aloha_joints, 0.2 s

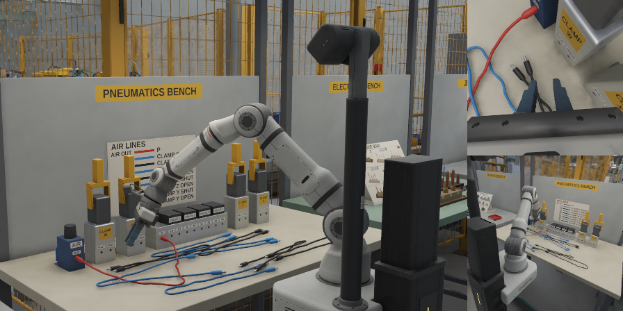R joints -25 40 89 35 31 -66, 650 351 82, 23 44 -87, 90 -44 1, 24. Torso joints 479. Base. Camera -955 1321 633, 74 -65 -15, -66 -75 0
[-0.439, 0.697, 1.561, 0.615, 0.549, -1.153, 0.22, 0.479, 0.000, 0.000, 0.000]

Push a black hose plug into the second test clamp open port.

[-0.455, 0.739, 1.496, 0.652, 0.626, -1.288, 0.22, 0.479, 0.000, 0.000, 0.000]
